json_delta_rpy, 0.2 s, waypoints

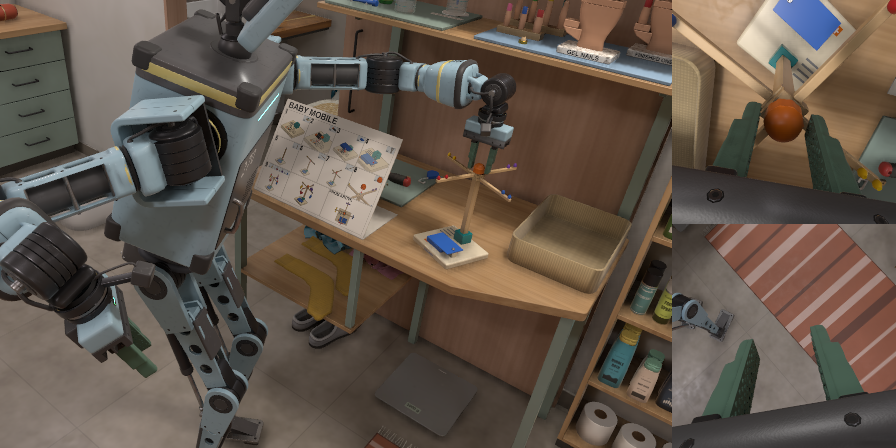R 116 -609 286, 39 25 -89, 55 -83 1, 42. L 633 266 256, -1 0 -100, -90 43 0, 37. Base. Camera 436 -1163 900, -10 84 -53, 98 17 8

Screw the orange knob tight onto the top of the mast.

{"right": {"rotation": {"roll": 0.3, "pitch": -0.1, "yaw": 0.0}}, "left": {"position": {"x": -0.4, "y": 0.1, "z": 0.2}, "rotation": {"roll": 0.2, "pitch": 0.1, "yaw": 61.1}}, "base": {"forward": 0.1, "left": 0.2, "turn_left": 0.0}}
